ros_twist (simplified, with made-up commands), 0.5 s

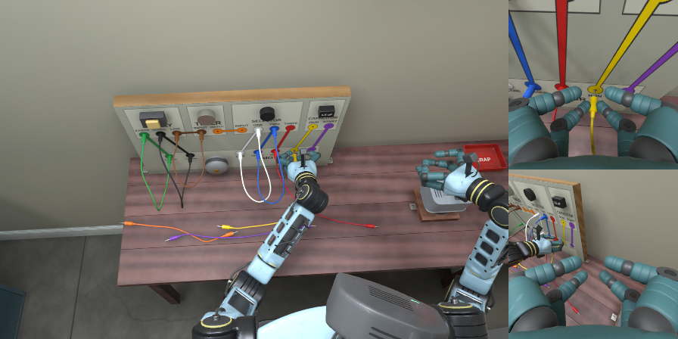R 469 -291 1140, 79 45 -43, 50 -87 0, 25, tips 19 -21 109, 19 21 110, -19 17 131, -19 -16 131. L 618 4 941, 88 6 -48, 6 -100 0, 25, tips 19 20 109, 19 -21 109, -19 -11 132, -19 12 133. Base. Camera 29 167 1996, 46 -3 -89, -6 -100 0

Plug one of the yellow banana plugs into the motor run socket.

right_twist: {linear: {x: -0.001, y: 0.000, z: 0.000}, angular: {x: 0.00, y: 0.00, z: 0.00}}
right_gripper: {position: 0.025}
right_thumb: {thumb_x: 0.000, thumb_y: 0.000, thumb_z: 0.000}
right_index: {index_x: 0.000, index_y: 0.000, index_z: 0.000}
right_middle: {middle_x: 0.000, middle_y: 0.000, middle_z: 0.000}
right_ring: {ring_x: 0.000, ring_y: 0.000, ring_z: 0.000}
left_twist: {linear: {x: 0.023, y: 0.000, z: -0.001}, angular: {x: 0.00, y: 0.00, z: 0.00}}
left_gripper: {position: 0.025}
left_thumb: {thumb_x: 0.000, thumb_y: 0.000, thumb_z: 0.000}
left_index: {index_x: 0.000, index_y: 0.000, index_z: 0.000}
left_middle: {middle_x: 0.000, middle_y: 0.000, middle_z: 0.000}
left_ring: {ring_x: 0.000, ring_y: 0.000, ring_z: 0.000}
cmd_vel: {linear: {x: 0.000, y: 0.000}, angular: {z: 0.000}}
